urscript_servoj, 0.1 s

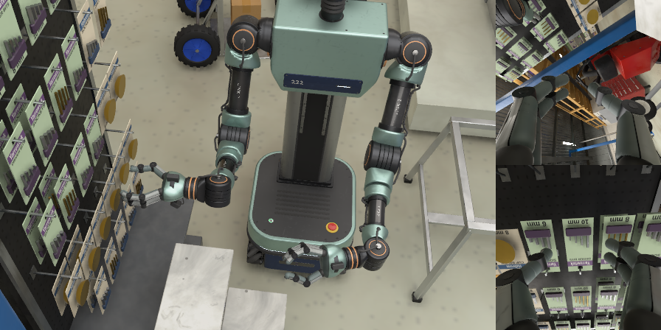R joints 21 3 95 -87 -90 -25, 513 -486 559, 1 -100 0, 100 1 0, 76, tips 0 -47 145, 12 46 146, -12 46 147. L joints 31 -7 57 -90 67 51, 655 -42 458, 34 -94 7, 55 14 -82, 28, tips 0 23 145, 12 -22 147, -12 -22 147. Torso joints 507. Camera 1422 -76 1741, -65 -7 -76, -13 99 2
servoj([0.3593, 0.0439, 1.6546, -1.5213, -1.5654, -0.4425]) # right
rq_move(100) # right
set_thumb([0.000, -0.047, 0.145]) # right
set_index([0.012, 0.046, 0.146]) # right
set_middle([-0.012, 0.046, 0.147]) # right
servoj([0.5412, -0.1163, 0.9914, -1.5782, 1.1647, 0.8961]) # left
rq_move(199) # left
set_thumb([0.000, 0.023, 0.145]) # left
set_index([0.012, -0.022, 0.147]) # left
set_middle([-0.012, -0.022, 0.147]) # left
set_torso([0.507])

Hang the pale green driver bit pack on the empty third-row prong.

halt
